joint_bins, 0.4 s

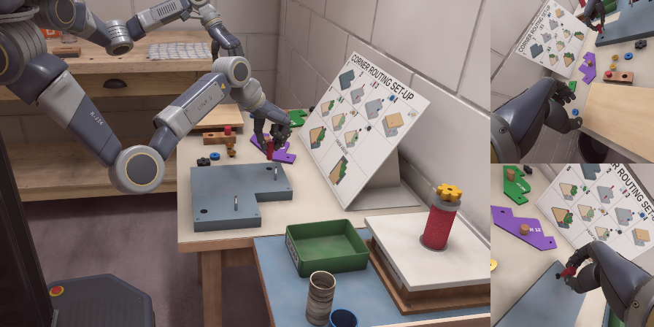R joints 16 45 -45 82 18 -79 22, 601 -86 97, 0 -1 -100, 98 18 0, 13, tips 15 32 124, 23 59 125, 6 60 125, -10 43 56, -22 42 51. L joints 55 67 -56 73 81 -85 -42, 559 315 178, 0 0 -100, -65 76 0, 40, tips 15 -19 124, 21 -75 125, 4 -75 125, -12 -75 122, -28 -77 109. Torso joints 573. Base. Camera 314 -985 572, 21 85 -49, 97 -23 2

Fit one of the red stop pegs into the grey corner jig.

128 125 127 125 126 132 128 0 128 128 128 128 128 128 128 128 128 128 128 128 128 128 128 128 128 128 128 128 128 128 108 128 128 128 128 128 128 128 128 128 128 128 128 128 128 128 128 128 128 128
